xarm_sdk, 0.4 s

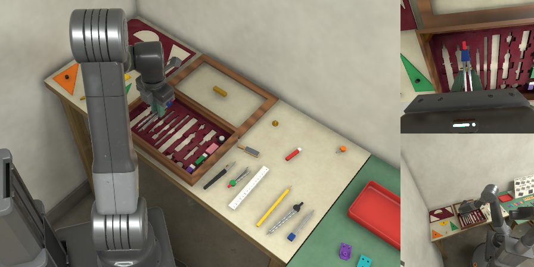R 222 406 59, 3 0 -100, 57 -82 1, 17. Base. Camera 109 -518 1148, 16 59 -79, 97 -25 0
arm.set_servo_cartesian([222.0, 406.2, 59.4, 179.2, -1.4, 34.8])
arm.set_gripper_position(132)
base.move(0.0, 0.0, 0.0)

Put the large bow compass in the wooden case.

arm.set_servo_cartesian([191.4, 450.9, 40.7, 179.4, -1.8, 34.8])
arm.set_gripper_position(0)
base.move(-0.2, 0.1, 0.0)
